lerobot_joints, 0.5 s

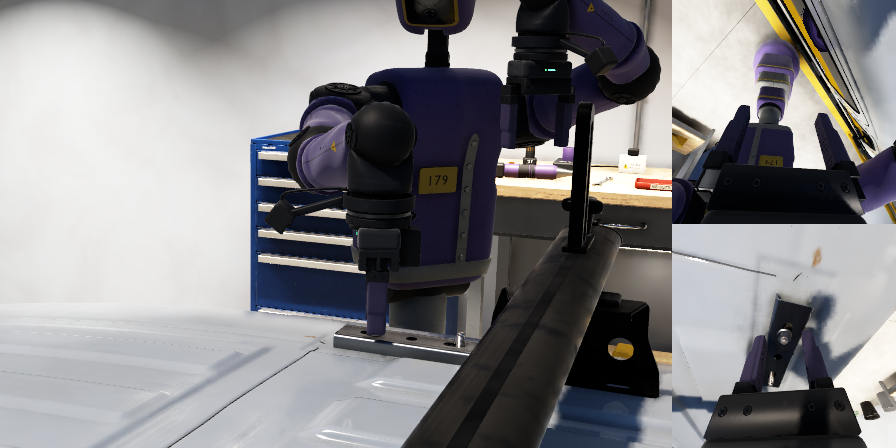R joints 80 33 -39 42 48 -108 111, 465 -314 1036, 0 0 -100, -91 41 -1, 36. L joints 110 6 -68 80 103 -115 81, 327 -31 1191, 0 0 -100, 0 -100 0, 68. Torso joints 412. Camera 1215 -697 1295, -89 40 -20, 41 91 2
{"right_j1.pos": 80.2, "right_j2.pos": 33.2, "right_j3.pos": -39.2, "right_j4.pos": 42.1, "right_j5.pos": 48.2, "right_j6.pos": -107.5, "right_j7.pos": 111.3, "right_grip.pos": 53, "left_j1.pos": 110.0, "left_j2.pos": 5.7, "left_j3.pos": -68.0, "left_j4.pos": 80.0, "left_j5.pos": 103.3, "left_j6.pos": -115.4, "left_j7.pos": 80.6, "left_grip.pos": 100, "t1.pos": 411.9}

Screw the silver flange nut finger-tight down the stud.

{"right_j1.pos": 92.6, "right_j2.pos": 42.4, "right_j3.pos": -56.3, "right_j4.pos": 56.5, "right_j5.pos": 69.3, "right_j6.pos": -116.3, "right_j7.pos": 123.3, "right_grip.pos": 100, "left_j1.pos": 109.8, "left_j2.pos": 5.7, "left_j3.pos": -68.0, "left_j4.pos": 80.3, "left_j5.pos": 103.2, "left_j6.pos": -115.3, "left_j7.pos": 80.8, "left_grip.pos": 100, "t1.pos": 413.1}
